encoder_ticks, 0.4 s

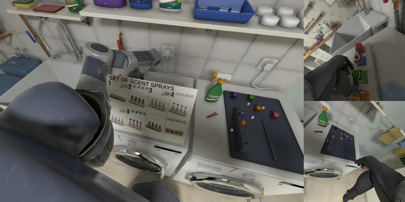R joints 96 49 -58 132 62 -101 11, 344 -341 255, 0 0 -100, 100 0 0, 96, tips 15 -12 123, 21 106 124, 4 106 125, -13 107 122, -28 104 102. L joints 46 82 -114 48 72 -91 133, 497 509 78, 0 0 -100, 58 -81 0, 15, tips 17 -26 106, 17 -68 108, 6 -44 74, -10 -40 66, -22 -39 60. Torso joints 672. Base. Head 39 52. Camera 92 48 677, 48 39 -79, 63 -78 0
3138,2607,1387,3545,2748,899,2168,96,15,-12,123,21,106,124,4,106,125,-13,107,122,-28,104,102,2569,2979,750,2593,2866,1012,3563,15,17,-26,106,17,-68,108,6,-44,74,-10,-40,66,-22,-39,60,672,0,0,2048,2492,2639

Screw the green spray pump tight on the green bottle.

3138,2607,1386,3545,2748,899,2168,96,15,-12,123,21,106,124,4,106,125,-13,107,122,-28,104,102,2564,2980,753,2586,2867,1010,3558,14,17,-28,106,17,-66,108,6,-44,74,-10,-40,66,-21,-39,60,672,0,0,2048,2492,2639
